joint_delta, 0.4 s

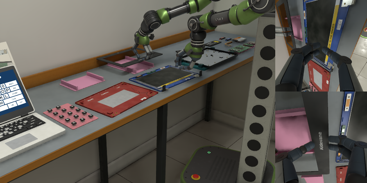R joints -38 18 55 -40 -55 -106, 519 51 57, 0 1 -100, -96 29 0, 31, tips 0 -24 129, 12 24 130, -12 24 131. L joints -25 -39 111 0 -72 6, 264 146 89, 61 -21 -76, -72 25 -64, 4, tips 0 11 146, 12 -10 147, -12 -10 147. Torso joints 818. Base. Camera -241 1607 605, 42 -82 -39, -89 -45 -1

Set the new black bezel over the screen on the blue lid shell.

R500497510502495495485t500509496i500493498m500494498 L524507501498486474499t500500500i500501499m500500500 B500500500
